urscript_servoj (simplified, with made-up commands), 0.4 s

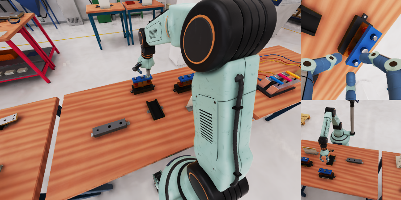R joints -2 21 90 0 47 3, 583 21 224, 29 1 -96, 96 -1 29, 36, tips 0 -26 147, 23 13 146, -23 13 147. Torso joints 312. Base. Head -20 52. Camera 40 184 658, 58 -21 -78, -35 -94 0
servoj([-0.0350, 0.3596, 1.5789, -0.0007, 0.8258, 0.0454])
rq_move(190)
set_thumb([0.000, -0.026, 0.147])
set_index([0.023, 0.013, 0.146])
set_middle([-0.023, 0.013, 0.147])
set_torso([0.312])
set_base([0.000, 0.000, 0.0000])
set_head([-0.3524, 0.9006])

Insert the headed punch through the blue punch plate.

servoj([-0.0375, 0.2623, 1.7292, -0.0110, 0.7034, 0.0532])
set_thumb([0.000, -0.026, 0.146])
